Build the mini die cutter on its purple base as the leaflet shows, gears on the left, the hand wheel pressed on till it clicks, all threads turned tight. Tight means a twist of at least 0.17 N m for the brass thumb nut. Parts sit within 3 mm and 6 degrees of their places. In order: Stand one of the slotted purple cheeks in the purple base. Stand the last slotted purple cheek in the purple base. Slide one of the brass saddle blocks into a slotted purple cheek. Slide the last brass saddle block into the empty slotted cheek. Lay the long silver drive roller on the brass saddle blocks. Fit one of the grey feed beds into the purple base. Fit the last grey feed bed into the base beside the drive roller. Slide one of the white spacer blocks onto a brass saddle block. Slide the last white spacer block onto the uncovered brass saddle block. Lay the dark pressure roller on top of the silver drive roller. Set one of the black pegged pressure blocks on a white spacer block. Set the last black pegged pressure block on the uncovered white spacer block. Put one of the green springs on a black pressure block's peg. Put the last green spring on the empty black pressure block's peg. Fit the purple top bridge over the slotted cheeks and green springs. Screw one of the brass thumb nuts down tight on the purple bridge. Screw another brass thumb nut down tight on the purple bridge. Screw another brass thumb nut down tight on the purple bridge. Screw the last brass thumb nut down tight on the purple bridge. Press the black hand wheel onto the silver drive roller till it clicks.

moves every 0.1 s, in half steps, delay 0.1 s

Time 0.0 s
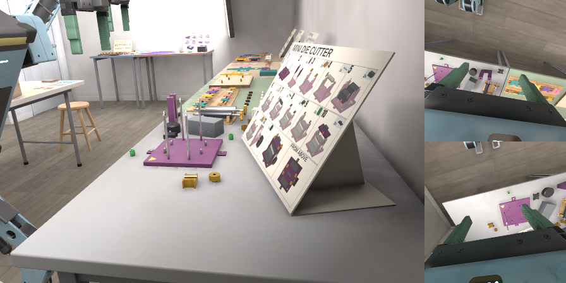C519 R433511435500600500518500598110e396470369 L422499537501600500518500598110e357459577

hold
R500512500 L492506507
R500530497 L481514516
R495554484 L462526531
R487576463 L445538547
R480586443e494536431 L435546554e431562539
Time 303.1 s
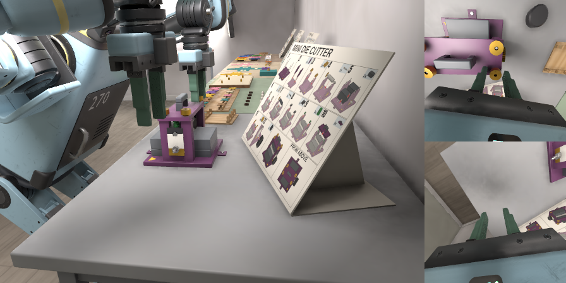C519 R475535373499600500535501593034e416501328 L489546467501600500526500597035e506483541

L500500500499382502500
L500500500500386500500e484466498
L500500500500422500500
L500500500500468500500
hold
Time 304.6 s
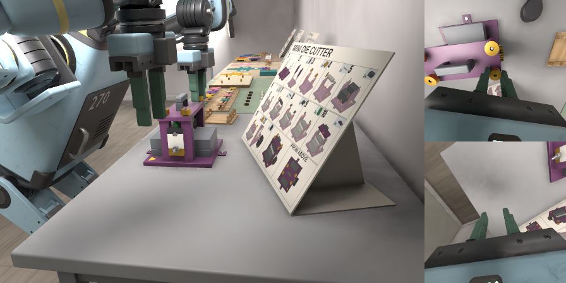C519 R475535373499600500535501594034e416501328 L489546467500600501559499581024e507484541

L501498498500616500500
L501498498500616500500
L501498498500618500500e507524498
L501498498500618500500
L501498498500618500500e506522499
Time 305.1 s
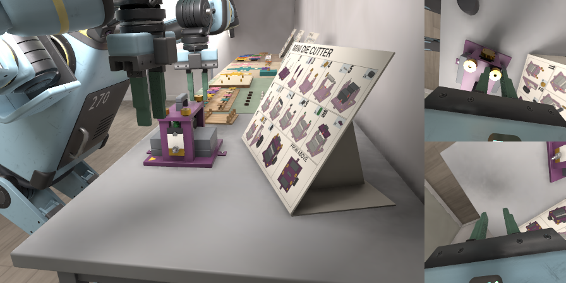C519 R475535373499600500535501593034e416501328 L489546467501600501599499486024e509491541

L501498498500618500500
L501498498500618500500e504518501
L501498498500616500500
L501498498500616500500
L501498498500618500500e504520498
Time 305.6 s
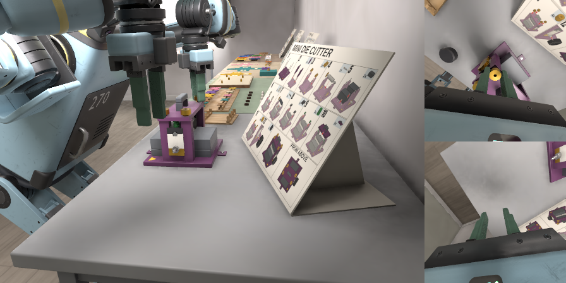C519 R475535373500600500535501593034e416501328 L489546467501600500534500406024e510497540

L501498498500618500500
L501498498500618500500
L501496498500618500500e502516497
L501496498500618500500
L501496498500616500500e500510493
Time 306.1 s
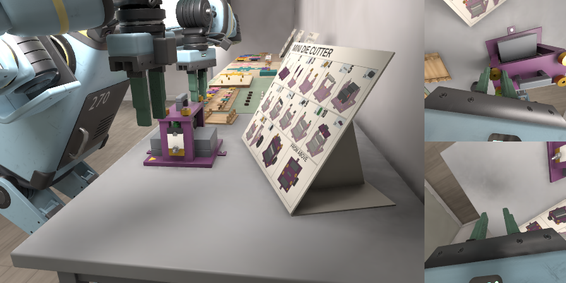C519 R475535373499600500535501593034e416501328 L489546467500600500432500426024e511503540

L501496498500616500500
L501496498500610500500
L501496498500570500500
hold
hold
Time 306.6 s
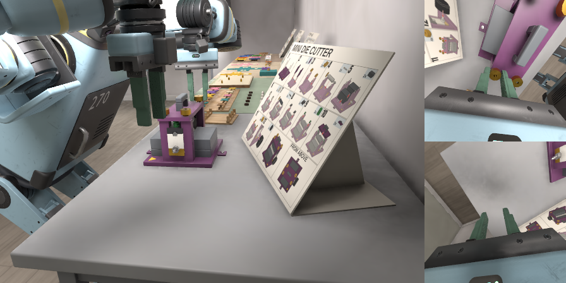C519 R475535373499600500535501594034e416501328 L489546467500600500400500502024e512507539

hold
L501496498498482499510
L501496498498460499500e499488504
L500498500500426500500
L499500502502398501500e499482504
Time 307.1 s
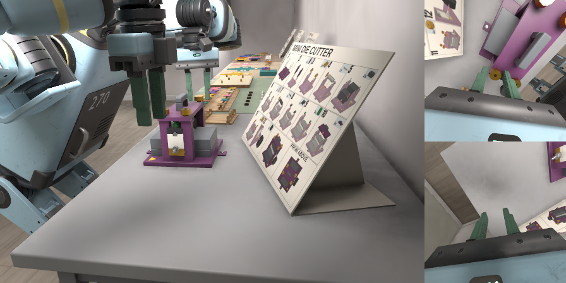C519 R475535373499600500535501593034e416501328 L489545466501600499402500482034e511506539

L500500500500384500500
L500500500500382500500
L500500500500382500500e498480506
L500502500500382500500
L500500500500382500500e496476505
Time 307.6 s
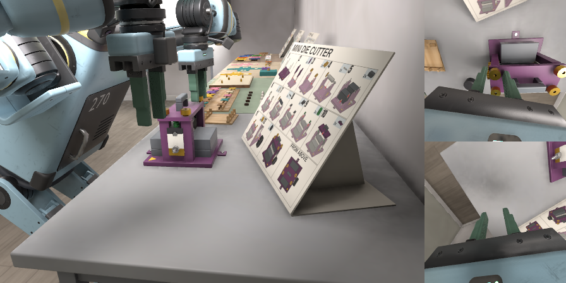C519 R475535373500600500536501593034e416502328 L489546467501600500469500405034e511502540

L499500502500382500500
L500500500500380500500
L500500500500382500500e496478505
L500500500500382500500
L500500500500382500500e495476504
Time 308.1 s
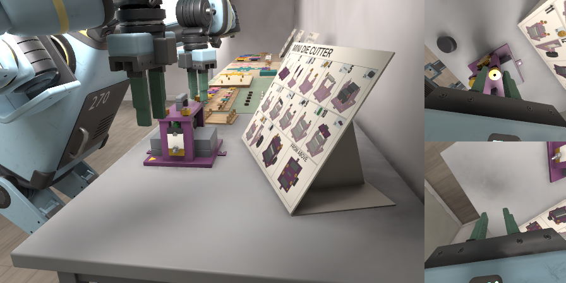C519 R475535373499600500535501593034e416501328 L489545467501600500570499428034e510496540

L500500500500382500500
L500498500500382500500e493474500
L500500500500382500500
L500500500500382500500e494474505
L500500500500382500500
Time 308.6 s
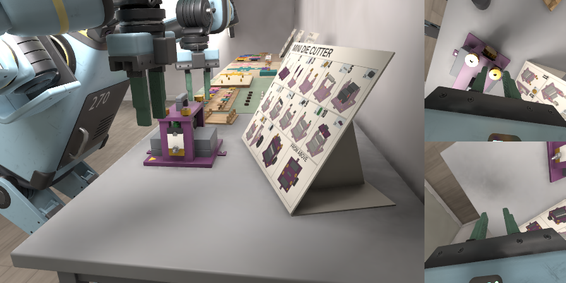C519 R475535373499600500535501593034e416501328 L489546467501600501596499529034e508490541

L499500502500382500500e490470503
L500500500498382499500
L500500500498382499500
L500500500499380502500e487470500
L500498500499382502500
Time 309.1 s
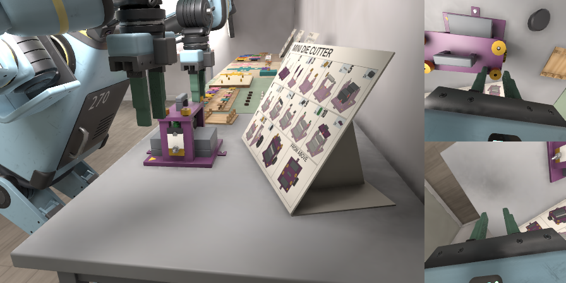C519 R475535373499600500535501593034e416501328 L489546467500600500518500598034e506483541

L498498499500382500500
L498500499500390500500e485468496
L500500500500428500500
hold
hold
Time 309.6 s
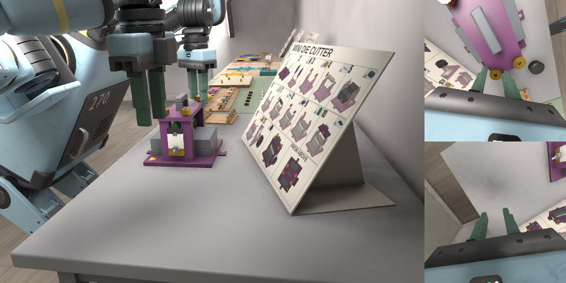C519 R474535373499600500535501593034e416501328 L489545467500600500437500578034e503475541

hold
L500500500500518500478
L500500500500540500500
L500500500500574500500
L500500500500602500500e513528502
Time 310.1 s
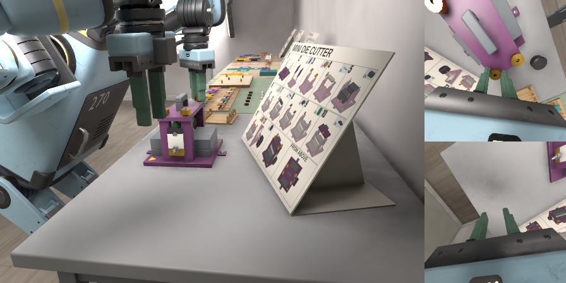C519 R474535373500600500535501593034e416501328 L489545467500600500454500589024e503476541

L500500500500614500500
L501500498500616500500e512528501
L501500498500618500500
L501500498500620500500
L501500498500618500500e510528497
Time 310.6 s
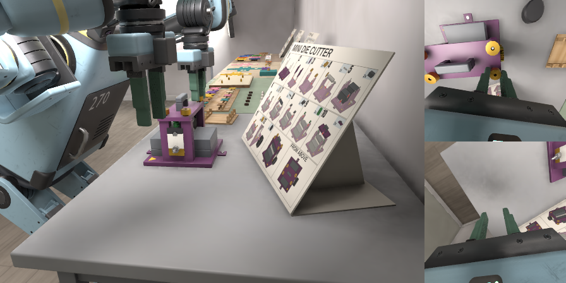C519 R474535373499600500535501593034e416501328 L489545467500600500556500583022e507484541

L501500498500616500500
L501500498500618500500e507522498
L501500498500620500500
L501500498500620500500
L501500498500618500500e505522496
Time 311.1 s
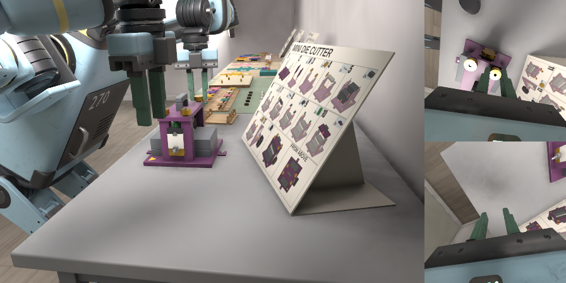C519 R475535373499600500535501593034e416501328 L489546467500600500599500489022e509491541

L501500498500618500500
L501500498500620500500
L501500498500618500500e504518498
L501500498500620500500
L501500498500620500500
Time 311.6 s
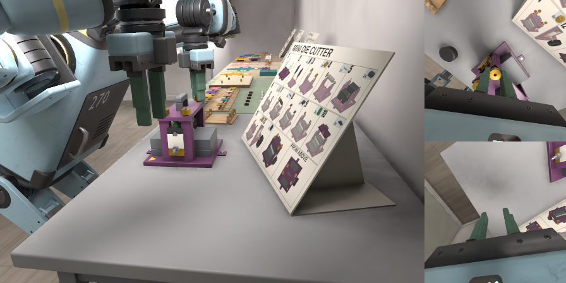C519 R475535373500600500535501593034e416501328 L489546467500600500536500407022e510497540

L501498498500620500500
L501498498500618500500e502514497
L501498498500618500500
L501498498500618500500
L501498498500620500500e502516497
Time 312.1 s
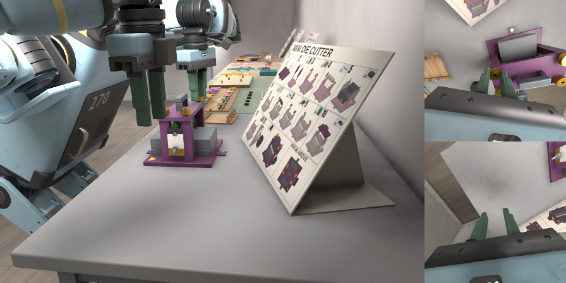C519 R474535373499600500535501593034e416501328 L489546467500600500433500426022e511503540

L501498498500618500500
L501498498500608500500
L501498498500570500500
L501498498500526500500
hold
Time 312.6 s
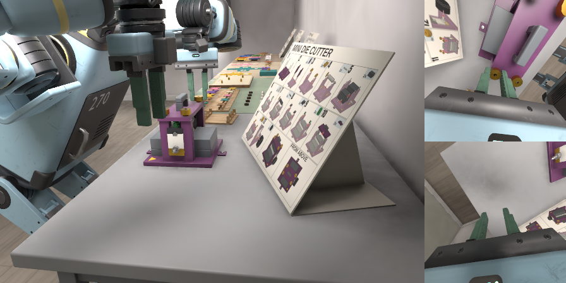C519 R475535373500600500535501593034e416501328 L489546467500600500400500502022e512508538

hold
L501498498500482500512e499486504
L501498498500458500500
L500500500500424500500e496458509
L499500502500396500500
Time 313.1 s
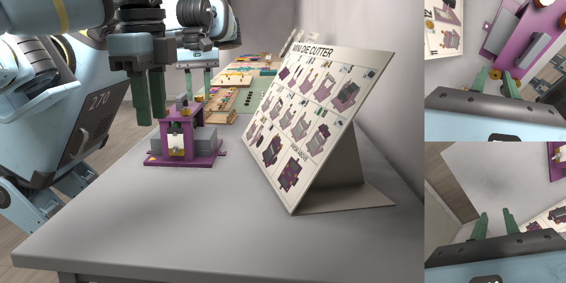C519 R475535373499600500535501593034e416501328 L489546466500600500402500482034e511506539

L499498502500384500500e494462508
L500500500500382500500
L500502500500380500500
L500502500500380500500e496480505
L500498500500380500500
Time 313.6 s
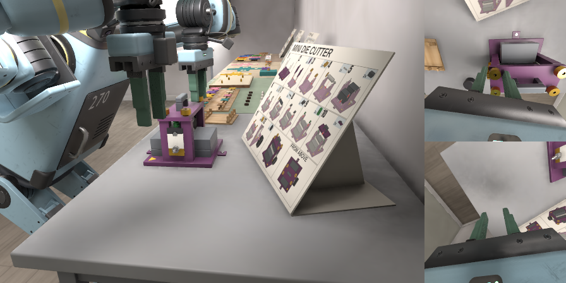C519 R475535373499600500535501593034e416501328 L489546467500600500469500405034e510497540

L500498500500382500500
L500500500500384500500
L500500500500388500500
L500500500500386500500
L500500500500382500500
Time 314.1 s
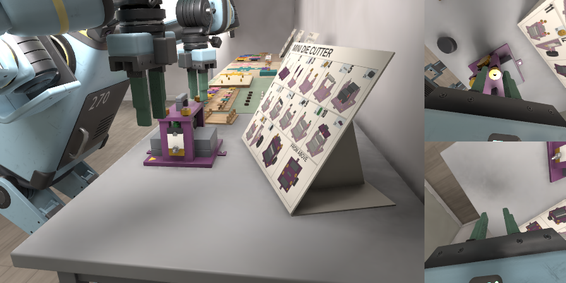C519 R475535373499600500535501593034e416501328 L489546467501600500569500427034e509492541

L500500500500380500500e493474502
L500500500500380500500
L500500500500382500500e492474501
L500502500500380500500
L500500500500382500500e489468502
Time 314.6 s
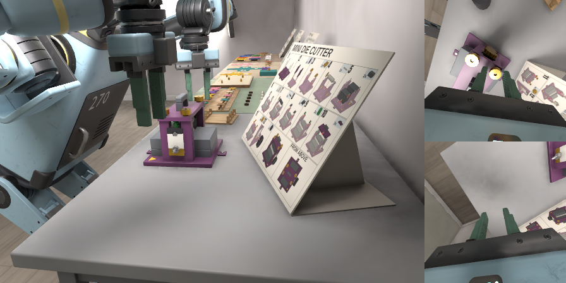C519 R475535373499600500535501593034e416501328 L489546467501600500596499529034e507486541

L500498500500380500500
L500500500500382500500
L499500502500380500500e486468499
L500500500500380500500
L498500499498378499500e484466498
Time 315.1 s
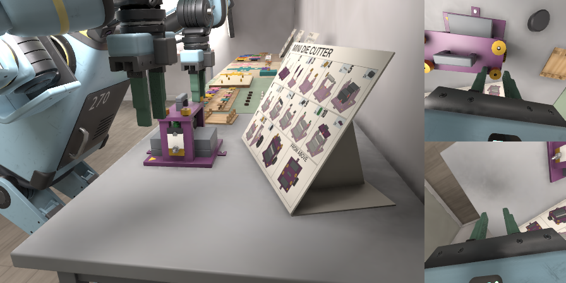C519 R475535373499600500535501593034e416501328 L489546467500600500517500599034e504478541

L498500499498380499500
L499498502500384500500e481462496
L502500501500420500500
L501500498500468500500
L500500500
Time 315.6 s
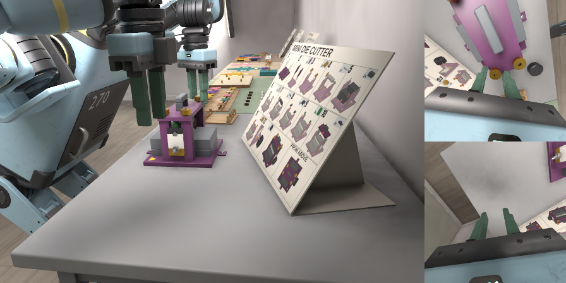C519 R474535373499600500535501593034e416501328 L489546467501600500432500574034e500470540

hold
hold
hold
L500500500500518500478
L500500500500540500500
L500500500500572500500e511520506
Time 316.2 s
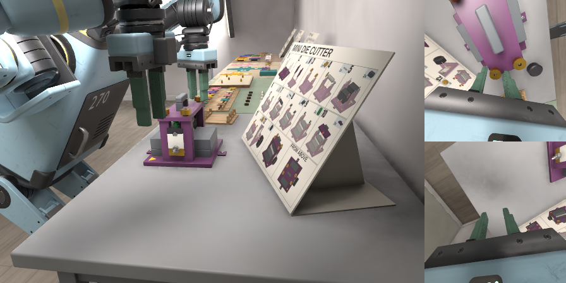C519 R475535373499600500535501593034e416501328 L489545467500600500436500577029e500470540

L500500500500602500500
L500500500500616500500e516534505
L500500500500620500500
L500500500500618500500e514532501
L500500500502618501500
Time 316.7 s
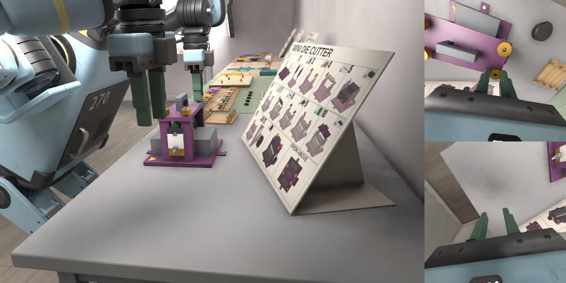C519 R475535373499600500535501593034e416501328 L489545467501600500520500598023e504478541

L500500500502620501500e511528498
L501500498500620500500
L501500498500618500500
L501500498500618500500e508524499
L501500498500620500500
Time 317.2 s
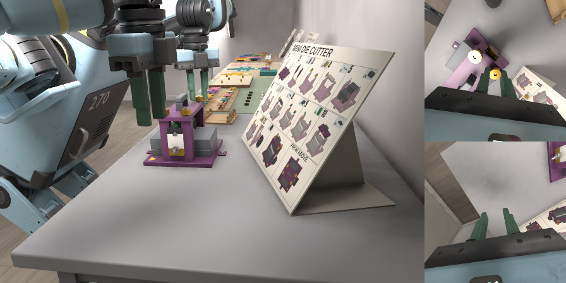C519 R474535373499600500535501593034e416501328 L489546467501600500596499527023e507486541

L501500498500620500500
L501498498500620500500e507526498
L501498498500618500500
L501498498500620500500e504518498
L501498498500620500500
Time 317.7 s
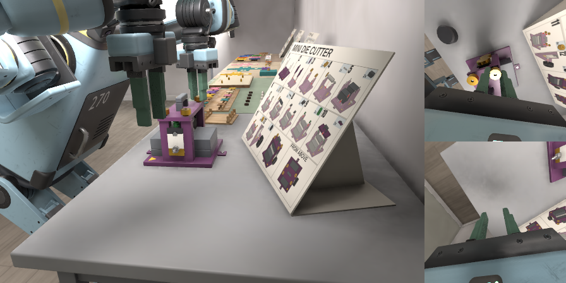C519 R474535373499600500535501593034e416501328 L489546467501600500568499426023e509493541

L501498498500618500500
L501498498500618500500e504518498
L501498498500618500500
L501498498500620500500
L501498498501620498500e504518498
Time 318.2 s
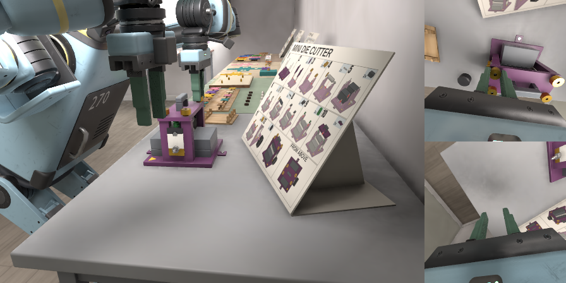C519 R475535373500600500535501593034e416501328 L489546467500600500465500406023e511499540

L501498498500618500500
L501498498500620500500
L501498498498610499500e501512498
L501498498498570499500
hold
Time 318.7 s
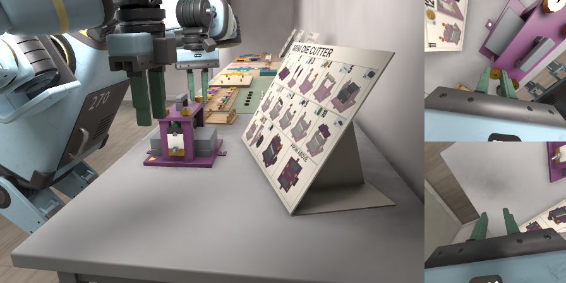C519 R475535373500600500535501593034e416501328 L489546467500600500401500487023e511504539

L501498498500504500500
hold
hold
L501498498500482500512
L501498498500460500500
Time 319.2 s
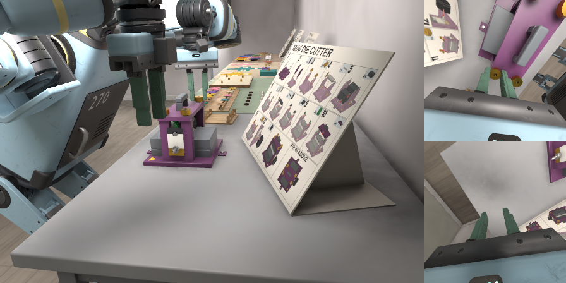C519 R474535373499600500535501593034e416501328 L489546467500600500400500499023e511505539

L501498498500428500500
L500500500500400500500e498480503
L499500502500390500500
L499500502500388500500
L500500500500386500500e496478502
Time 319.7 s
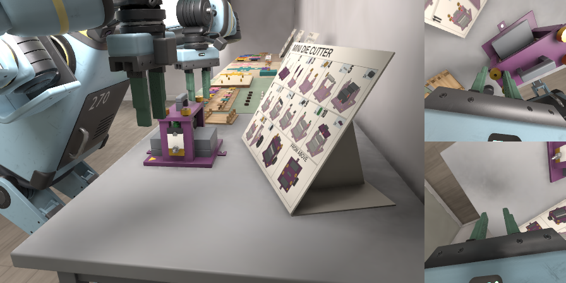C519 R475535373499600500535501593034e416501328 L489545467500600500424500435035e511501540

L500500500500386500500
L500500500500386500500
L500500500500386500500e496478505
L500500500500386500500
L500500500500388500500
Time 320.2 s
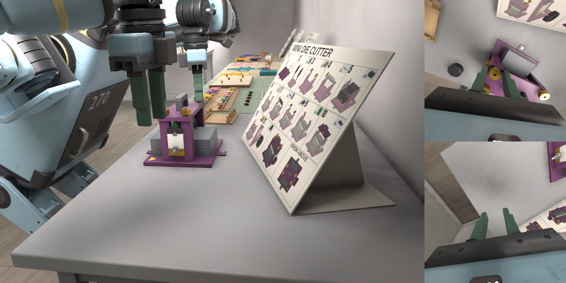C519 R475535373499600500535501593034e416501328 L489546467501600500519500402035e510496541

L500502500500388500500e494478501
L500500500500386500500
L499498502500386500500e493476502
L500498500500386500500
L500500500500388500500e492472501
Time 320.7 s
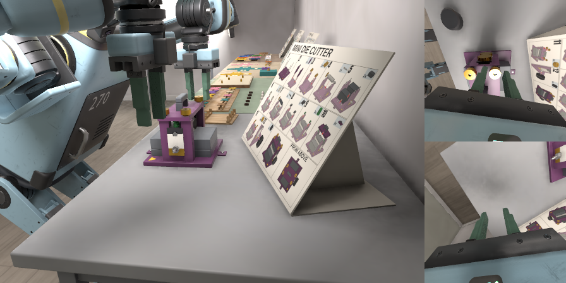C519 R475535373499600500535501593034e416501328 L489545467501600500594499467035e508490541

L500500500500386500500
L498500499500386500500
L498500499499388502500e490472503
L500500500498388499500
L500500500500388500500
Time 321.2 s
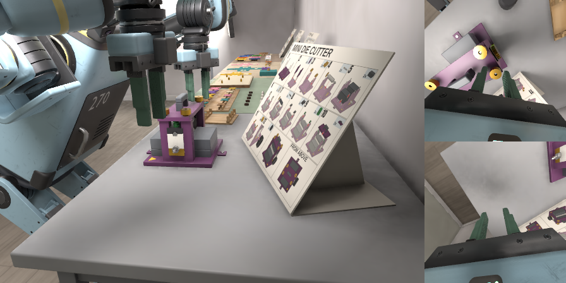C519 R475535373499600500535501593034e416501328 L489545467500600500576500565035e506483541

L499500502500386500500e487470500
L500500500500388500500
L500500500500388500500e484466498
L500500500500386500500
L500498500498388499500
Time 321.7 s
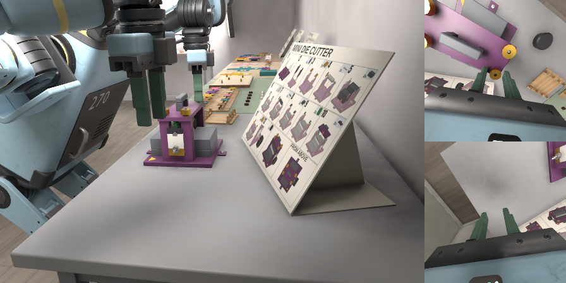C519 R475535373499600500535501593034e416501328 L489545467500600500481500598035e503475541

L500500500498394499500e481466496
L500500500500434500500
L500500500500474500500
hold
hold
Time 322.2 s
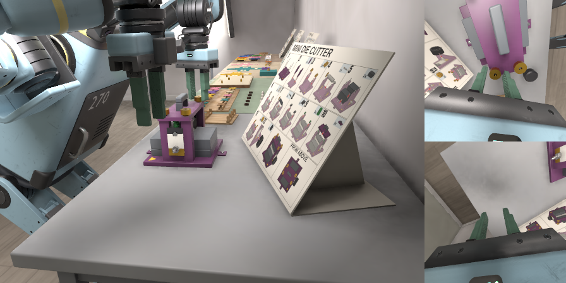C519 R474535373499600500535501593034e416501328 L489545467500600500421501561035e499468540

L500500500500520500478
L500500500500540500500
L500500500500570500500
L500500500500596500500e515528504
L500500500500610500500
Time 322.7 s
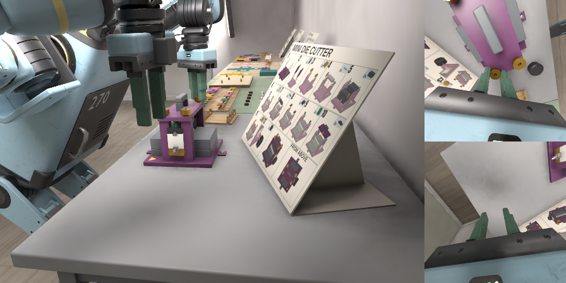C519 R475535373499600500535501593034e416501328 L489545467500600500442501581023e501471540

L500500500500612500500
L500500500500612500500e514532501
L501500498500610500500
L501500498500612500500e512528501
L501498498500610500500
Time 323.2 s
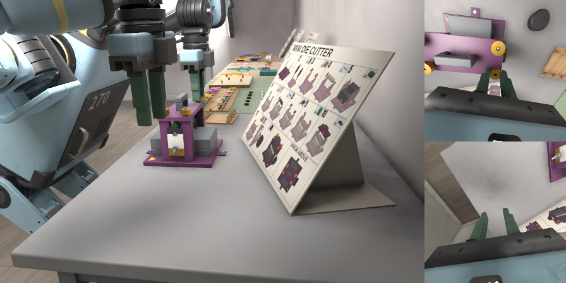C519 R475535373500600500535501593034e416501328 L489546467500600500539500592022e505480541

L501498498500610500500e508524499
L501498498500610500500
L501498498500610500500
L501498498500612500500e506522495
L501498498501612498500
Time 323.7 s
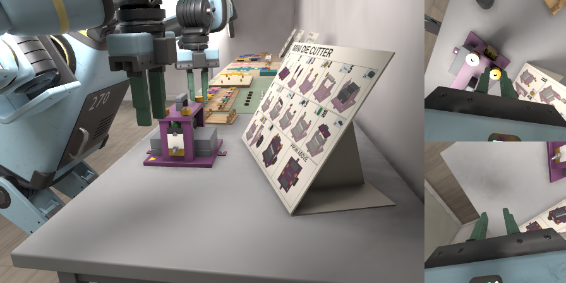C519 R475535373499600500535501593034e416501328 L489546467500600500599500514022e508488541

L501498498501610498500
L501498498500612500500e505520496
L501498498500612500500
L501498498500610500500
L501498498500610500500e504516498
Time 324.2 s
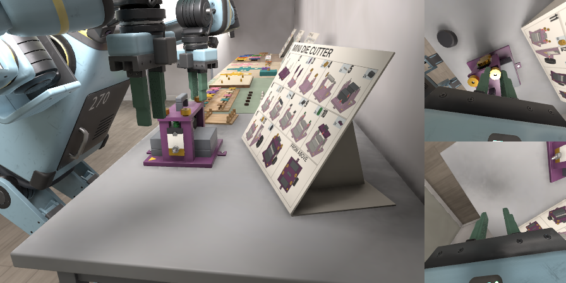C519 R475535373500600500535501593034e416501328 L489546467501600500563500422022e509494541

L501498498500610500500
L501498498500612500500
L501498498500612500500
L501498498500606500500e502512497
L500498500500568500500
